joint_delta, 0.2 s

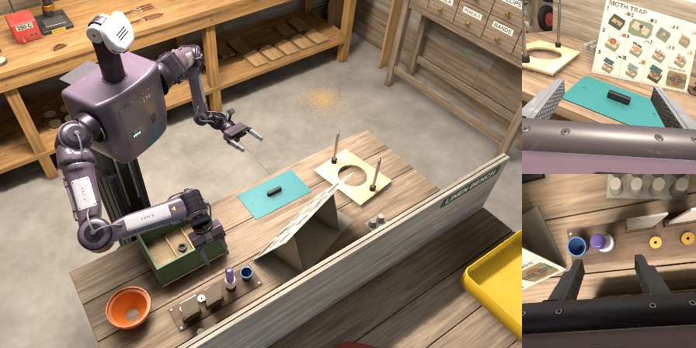R joints 55 36 -68 100 -84 -47 -8, 507 -142 911, 36 -7 -93, -47 -87 -12, 64. L joints -50 58 -28 84 68 34 -101, 278 435 864, 98 -18 -7, -16 -97 15, 110. Torso joints 800. Base. Camera 1095 -784 2231, -36 58 -73, 85 53 -1

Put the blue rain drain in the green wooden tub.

R574395419382517524614500 L503497499496499503500500 T501 B500500500
